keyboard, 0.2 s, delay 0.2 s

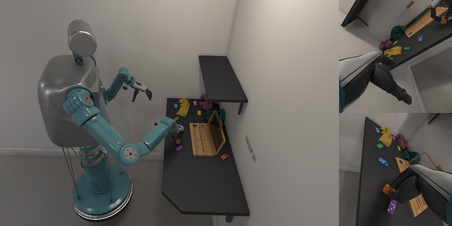R 68 913 915, 0 100 0, 66 0 75, 13, tips 15 32 123, 21 59 124, 4 61 125. L -170 813 1191, 0 100 0, -97 0 -25, 96, tips 15 12 123, 21 -106 124, 4 -106 125. Base. Camera 961, 2 61 79, 100 -3 0

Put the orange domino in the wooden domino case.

R> d17 r2 s7 e7 x13
